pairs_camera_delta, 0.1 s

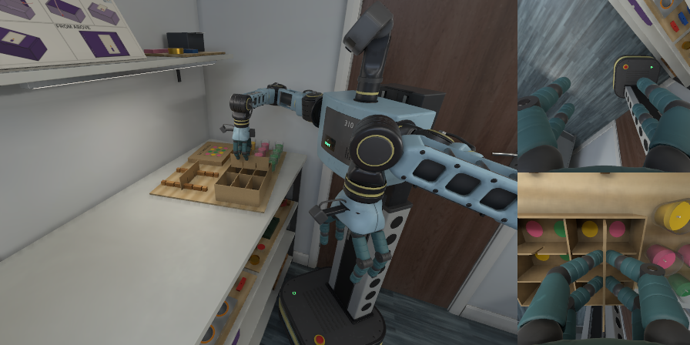R -67 -68 1014, 0 87 49, 23 -48 85, 0, tips 19 -6 131, 19 8 131, -19 7 131, -19 -7 130. L 164 150 449, 0 88 48, -34 -45 82, 76, tips 19 46 131, 19 -46 131, -19 -46 131, -19 46 131. Base. Camera 555, 1 -88 -48

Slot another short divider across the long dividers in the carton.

R: position x=+0 y=+14 z=+8 rotation rx=-0.1 ry=-0.2 rz=+0.0 thumb thumb_x=+0 thumb_y=+10 thumb_z=-5 index index_x=+0 index_y=-16 index_z=-8 middle middle_x=+0 middle_y=-14 middle_z=-7 ring ring_x=+0 ring_y=+14 ring_z=-7 | L: position x=+0 y=+0 z=+0 grip=-1 thumb thumb_x=+0 thumb_y=+0 thumb_z=+0 index index_x=+0 index_y=+0 index_z=+0 middle middle_x=+0 middle_y=-1 middle_z=+0 ring ring_x=+0 ring_y=+0 ring_z=+0
